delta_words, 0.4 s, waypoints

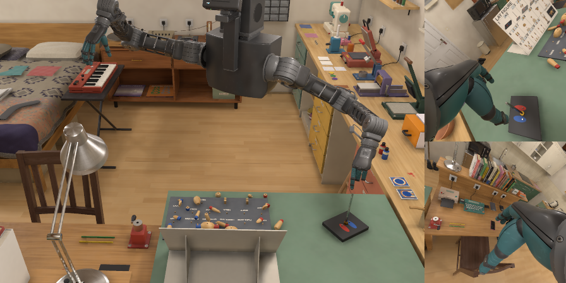R -483 576 1628, 0 100 0, -52 0 -86, 96, tips 15 -12 123, 21 106 124, 4 106 125, -13 107 122. L 558 937 1243, -1 100 0, 49 0 87, 54, tips 15 0 124, 15 -96 125, 6 -43 74, -10 -40 66. Base. Camera 1186, 0 52 85, 100 0 0

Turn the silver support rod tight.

R right 0 L right 1 down 30 near 4 tipnear 1 ccw 14 close 29t500479500i500520500m500500500r500500500
